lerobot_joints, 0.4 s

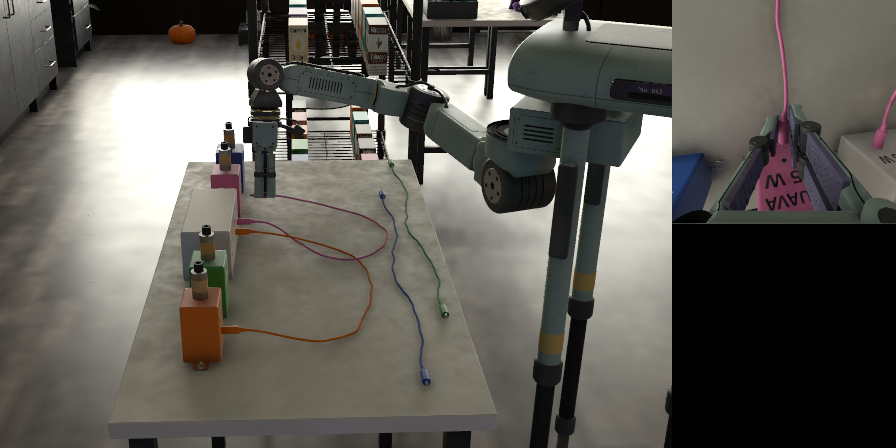R joints 44 97 -76 84 107 -100 15, 770 35 52, -8 20 -98, -48 85 22, 11. Torso joints 582. Base. Camera -204 1655 793, 41 -82 -40, -90 -44 0
{"j1.pos": 43.7, "j2.pos": 96.7, "j3.pos": -76.3, "j4.pos": 84.1, "j5.pos": 107.5, "j6.pos": -99.8, "j7.pos": 15.3, "grip.pos": 10, "t1.pos": 581.5, "forward.pos": 0.0, "left.pos": 0.0, "turn_left.pos": 0.0}

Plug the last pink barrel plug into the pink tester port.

{"j1.pos": 40.7, "j2.pos": 96.8, "j3.pos": -76.4, "j4.pos": 80.0, "j5.pos": 106.5, "j6.pos": -99.9, "j7.pos": 13.5, "grip.pos": 0, "t1.pos": 581.5, "forward.pos": 0.0, "left.pos": 0.0, "turn_left.pos": 0.0}
